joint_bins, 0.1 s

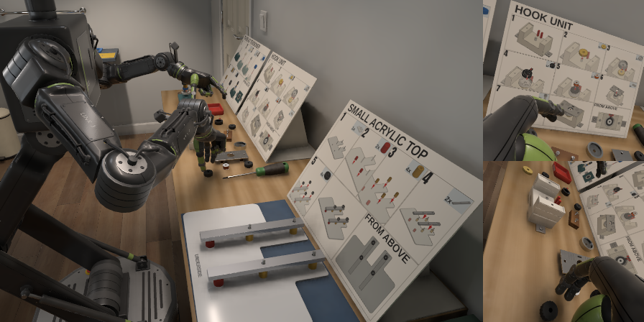R joints 46 51 -63 122 61 -58 3, 389 -101 49, 1 1 -100, 49 87 1, 37, tips 15 21 124, 24 72 125, 6 73 125, -10 40 66, -21 39 60. L joints -2 54 -2 124 65 -44 59, 448 212 147, 17 -80 -58, -98 -22 1, 96, tips 15 12 123, 24 -105 124, 6 -106 125, -10 -40 66, -21 -39 60. Torso joints 406. Base. Camera 274 -1021 544, 20 86 -47, 97 -23 0

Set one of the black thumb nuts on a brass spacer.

125 127 127 126 123 131 128 98 128 128 128 128 128 128 128 128 128 128 128 128 128 128 128 128 128 128 128 128 128 128 255 128 128 128 128 128 128 128 128 128 128 128 128 128 128 128 128 128 128 128
